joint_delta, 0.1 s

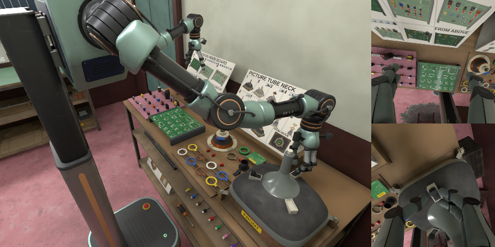R joints 35 30 51 18 -94 100, 523 -526 198, -13 -8 -99, -48 -87 13, 21, tips 0 -19 146, 12 18 147, -12 19 147. L joints 53 0 55 0 -108 90, 657 237 339, 0 0 -100, 0 -100 0, 126, tips 0 75 145, 12 -74 147, -12 -74 147. Torso joints 828. Base. Camera -100 -751 760, 46 69 -56, 81 -58 -4

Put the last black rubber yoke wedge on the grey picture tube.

R474499563510464523501t500499500i500501500m500499500 B500500500
